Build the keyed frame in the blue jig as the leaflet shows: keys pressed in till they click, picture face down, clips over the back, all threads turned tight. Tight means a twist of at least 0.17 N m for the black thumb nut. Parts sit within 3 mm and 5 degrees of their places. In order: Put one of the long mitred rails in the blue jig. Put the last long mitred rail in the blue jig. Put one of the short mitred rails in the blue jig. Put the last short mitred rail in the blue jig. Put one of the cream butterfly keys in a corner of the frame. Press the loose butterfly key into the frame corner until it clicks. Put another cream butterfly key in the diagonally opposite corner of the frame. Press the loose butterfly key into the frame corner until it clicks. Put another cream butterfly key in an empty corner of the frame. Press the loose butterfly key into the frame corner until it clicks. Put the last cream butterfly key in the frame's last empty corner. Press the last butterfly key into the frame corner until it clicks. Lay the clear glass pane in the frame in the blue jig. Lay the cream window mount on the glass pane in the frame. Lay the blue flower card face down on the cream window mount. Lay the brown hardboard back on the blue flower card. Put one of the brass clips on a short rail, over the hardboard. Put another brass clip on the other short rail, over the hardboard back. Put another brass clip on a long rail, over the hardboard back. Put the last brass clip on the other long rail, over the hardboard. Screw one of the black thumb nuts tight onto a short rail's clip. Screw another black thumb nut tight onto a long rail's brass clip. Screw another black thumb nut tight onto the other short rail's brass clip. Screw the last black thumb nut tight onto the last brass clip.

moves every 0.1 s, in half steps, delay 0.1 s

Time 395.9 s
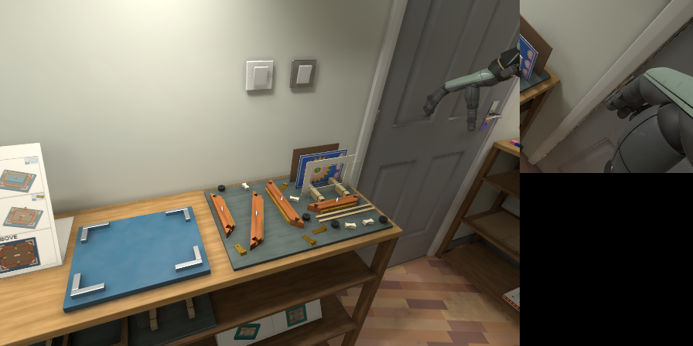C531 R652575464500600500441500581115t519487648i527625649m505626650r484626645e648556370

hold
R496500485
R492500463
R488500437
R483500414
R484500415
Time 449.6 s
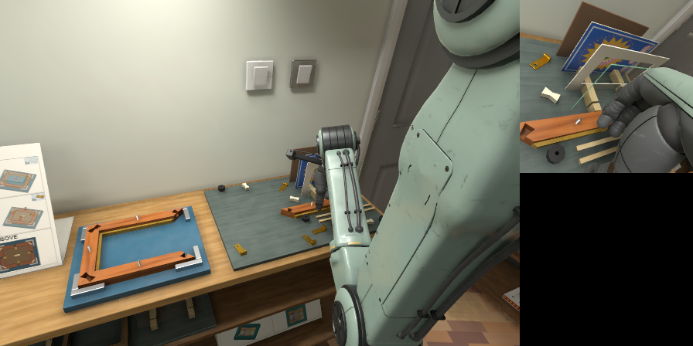C531 R552623416499600498539502592046t520524648i530589650m508588650r486548580e546597308

R501524533
R502538532
R501544522
R499540509
R499532502
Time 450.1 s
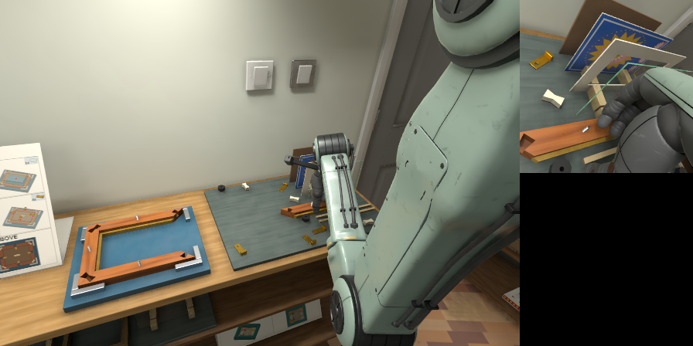C531 R552631423499600498539502592046t520524648i530589650m508588650r486548580e546596312

R499518497
hold
R500500500
hold
R498500499
R492500498
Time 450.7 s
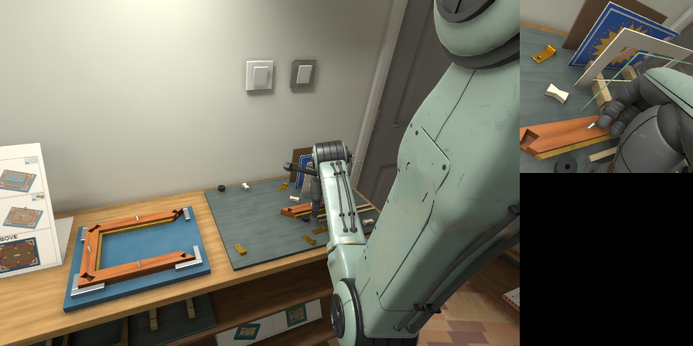C531 R552635423499600498539502592046t520524648i530589650m508588650r486548580e546596311

R483500494
R471500489
R464500485
R467500485
R472500488
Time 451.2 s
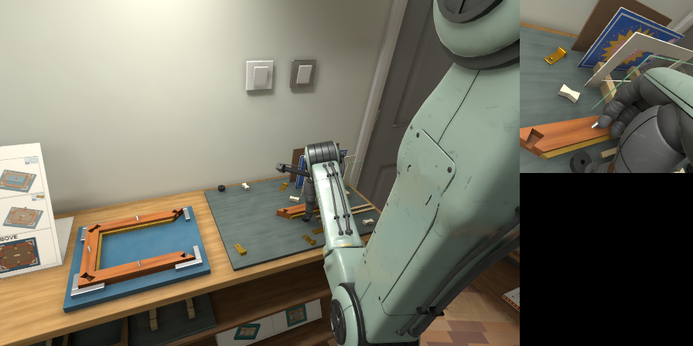C531 R546635421499600498540502592046t520524648i530589650m508588650r486548580e546596309

R484500495
R496500500
hold
hold
R498500499
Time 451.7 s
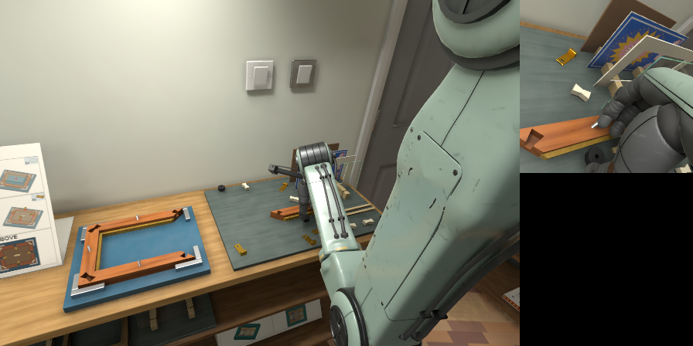C531 R543635419499600498539502592046t520524648i530589650m508588650r486548580e545597307

R495500497
R485500493
R474500489
R466500486
R466498486
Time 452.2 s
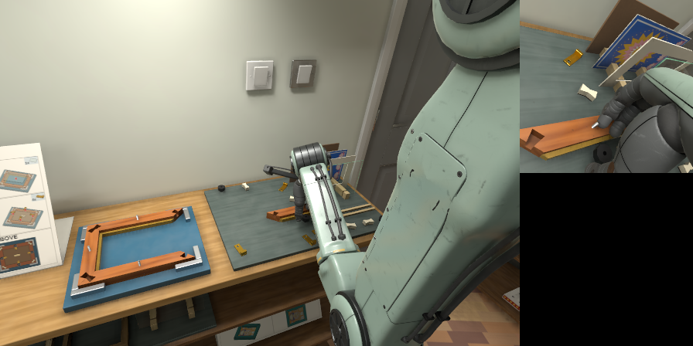C531 R539635418499600498540502592046t520524648i530589650m508588650r486548580e545597307

R479494492
R494492499
hold
hold
hold
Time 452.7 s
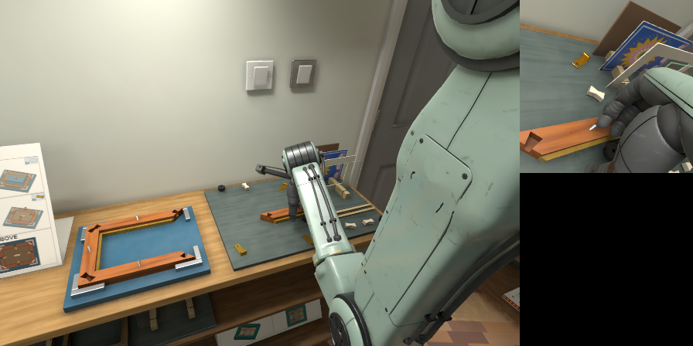C531 R535634416499600498539502592046t520524648i530589650m508588650r486548580e545597306

hold
R500476500500498500500
R502456501500492500500
R503462502500474500500
R506482501500456500500
R508496502502448501500
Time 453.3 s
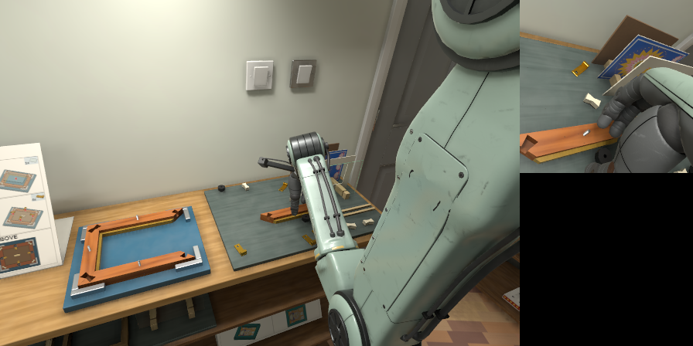C531 R535627416500600498531502595046t520524648i530589650m508588650r486548580e545597307

R508502502503446499500
R508506502503444499500
R507508504502446501500
R507506504500452500500
R506504501500460500500
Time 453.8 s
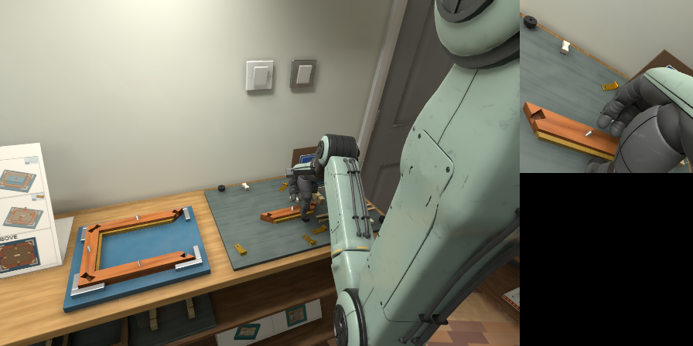C531 R537628417500600500480500598046t520524648i530589650m508588650r486548580e546597307

R503502502502476501500
hold
hold
hold
R487512513498500499500
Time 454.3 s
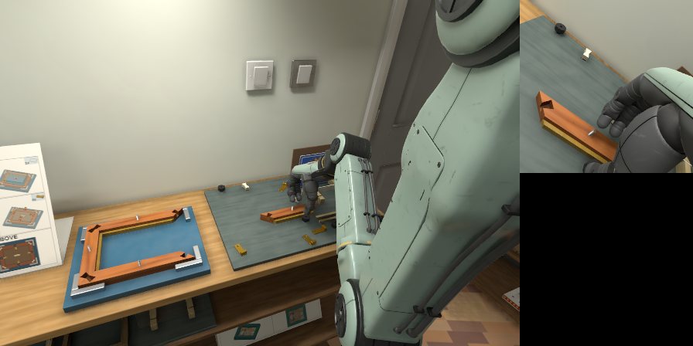C531 R538628418500600501461499592046t520524648i530589650m508588650r486548580e547596310

R475526525
R476536523
R484542514
R492540505
R497532501
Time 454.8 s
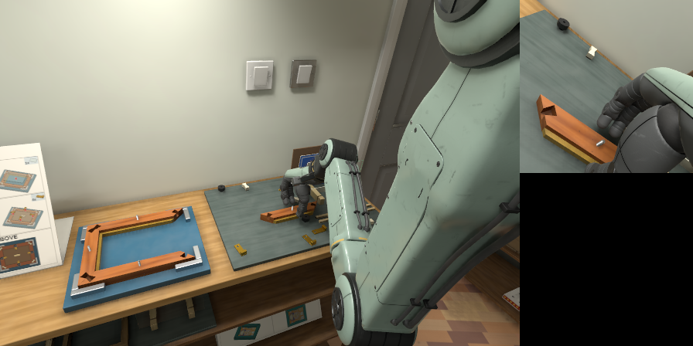C531 R534636422500600500461501592046t520524648i530589650m508588650r486548580e547596312

R500518500
hold
hold
hold
Rt500503500i500497500m500497500
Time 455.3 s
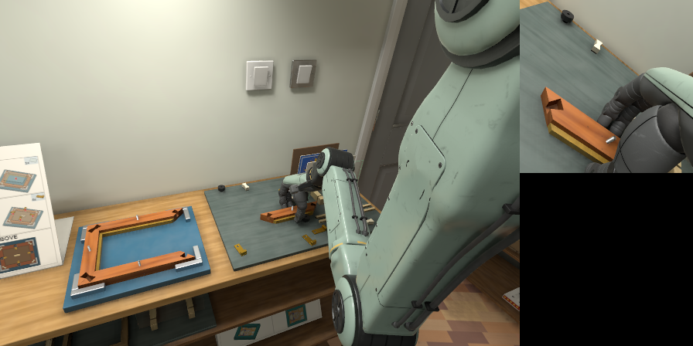C531 R533640422500600500461500592046t520524648i530589650m508588650r486548580e547596312

Rt500504500i500496500m500495500
Rt500504500i500496500
Rt500503500i500496500m500495500
Rt500503500i500496500m500495500
Rt500503500i500496500m500495500
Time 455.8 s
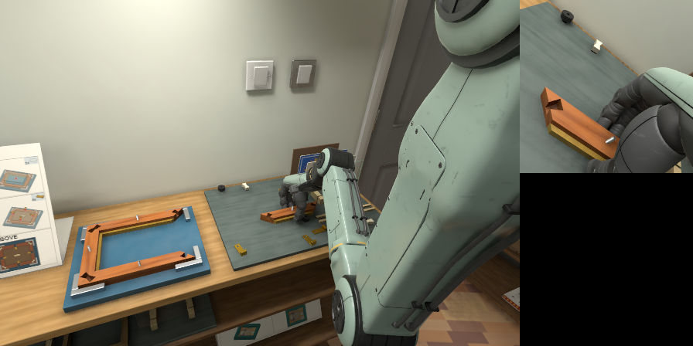C531 R533640422500600500461500592035t520528648i530583650m508582650r486548580e547596312

Rt500499500i500496500m500501500
Rt500501500i501500500m500499500
Rt501513498i500496499m500494498r500500498
Rt502525493i499490497m500488495r500500496
Rt503532490i498486496m499485494
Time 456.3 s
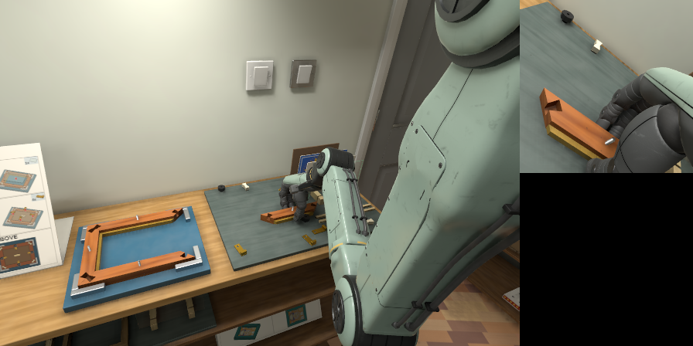C531 R533640422500600500461500592032t520530649i531581650m508580650r486549578e547596312

Rt502530490i498485496m499485494r500500497
R500490500t502530490i498484495m499484494r500500497
R500474500r500500497
R500462500r500501497
R500460500r500501497
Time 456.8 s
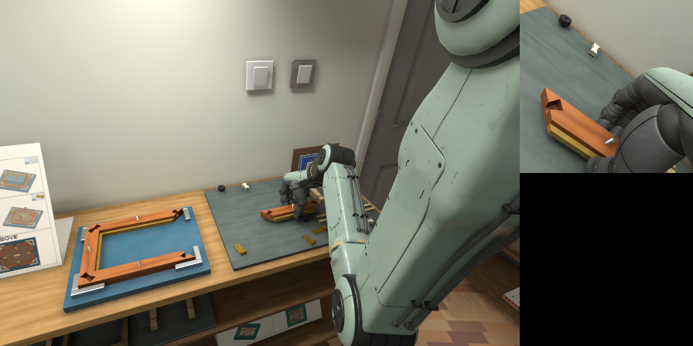C531 R533636422500600500461500592030t520531648i531580650m508580650r486549573e547596312

R500468500
Ri498485496r500501497
hold
R500500500
Rr500502498
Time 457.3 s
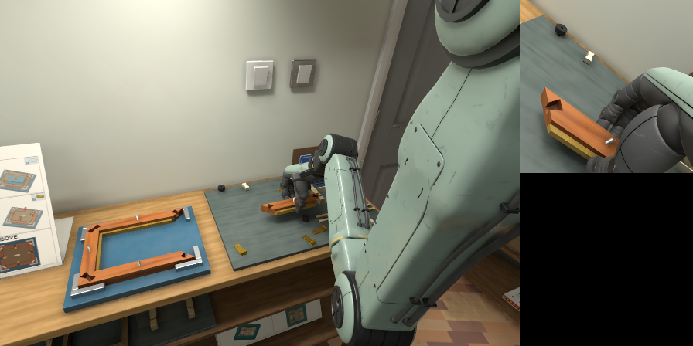C531 R533631422500600500461500592030t520531648i531580650m508580650r486551568e547596313

R500500500
Re499492497
R500502500e500482496
Re500474493
Re501470491
Re501466491
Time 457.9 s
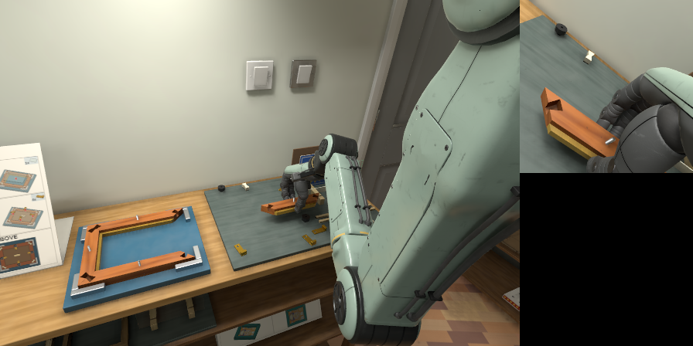C531 R533631422500600500461500592030t520531648i531580650m508580650r486552567e547593313

Re500464493
R500500500e500466493
R500498500e500470496
Re500476496
R500498500
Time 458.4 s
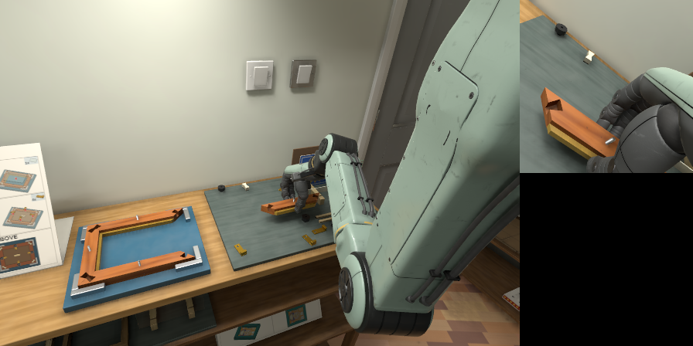C531 R533631422500600500461500592030t520531648i531580650m508580650r486552567e547583311

hold
hold
hold
hold
R481498493500512500500
R462496486500524500500
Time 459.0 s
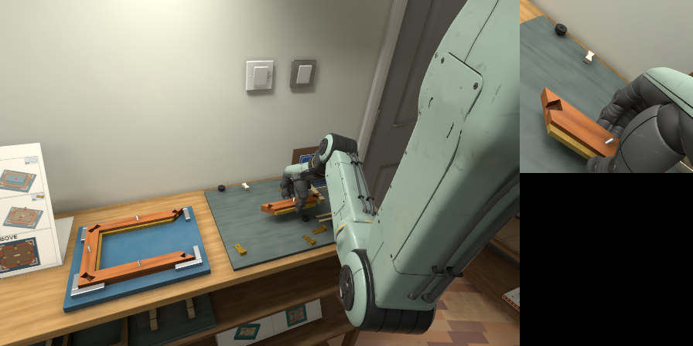C531 R533631422500600500461500592030t520531648i531580650m508580650r486552567e547582311

R447496479500530500500
R440496475500534500500
R437496476500538500500
R437496476500538500500
R436496477499538502500
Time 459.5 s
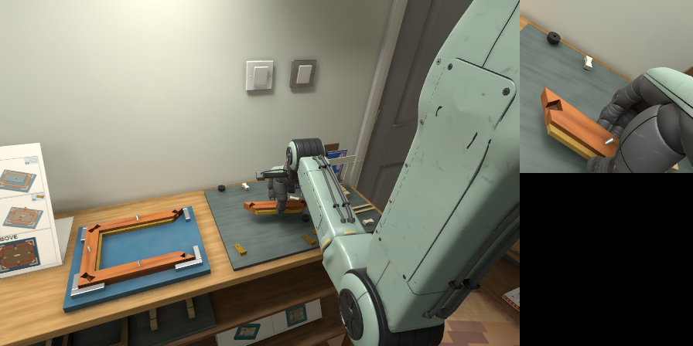C531 R519631417500600500490500599030t520531648i531580650m508580650r486552567e545582304

R435496476499540502500
R432496477499542502500
R429496475499542502500
R423496472499546502500
R417496470499550502500
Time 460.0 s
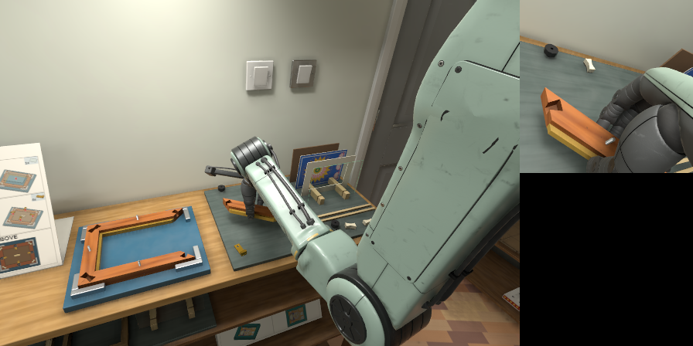C531 R499630409500600500532501595030t520531648i531580650m508580650r486552567e540582309

R414496468497552501500
R412496467497554501500
R411494469497554501500
R409494468496554502500
R412498467496552502500
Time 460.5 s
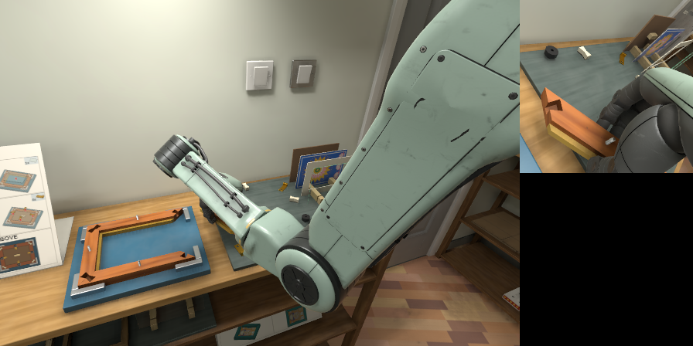C531 R478629402499600500571501571030t520531648i531580650m508580650r486552567e524578320

R416502469496548502500
R431508474497536501500
R450514481497522501500
R476512490498510503500
R492504498
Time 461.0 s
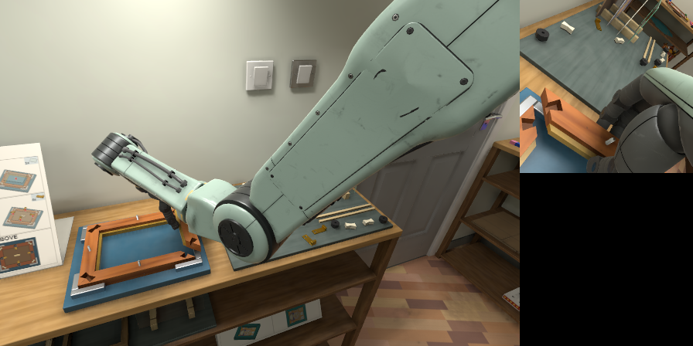C531 R458630394499600500592501539030t520531648i531580650m508580650r486552567e503568329

R502500501499500502500
R502498501
hold
R500508500503500499500
R502516501505498499500
